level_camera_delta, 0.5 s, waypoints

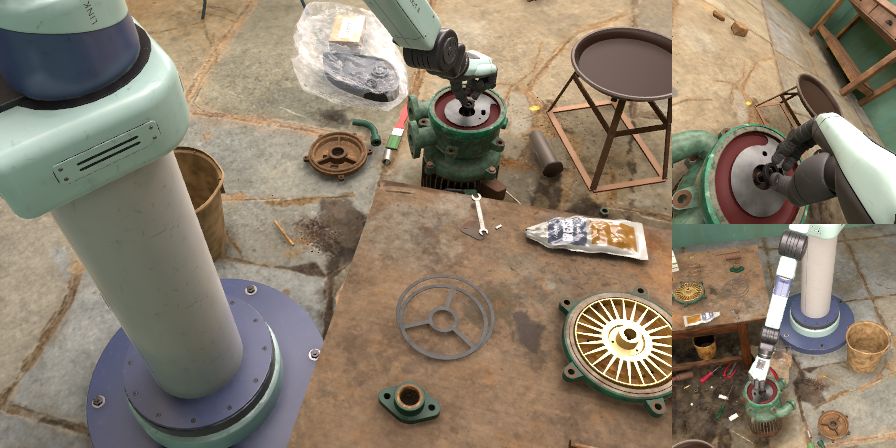R 217 851 1032, 12 99 6, 71 -13 69, 8, tips 15 35 124, 24 58 125, 6 58 126, -10 40 66, -22 39 59. Camera 1187, -5 77 64, 100 6 0

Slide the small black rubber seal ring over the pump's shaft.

R501505499500500500501t500500500i500500500m500500500r500500500l500499501
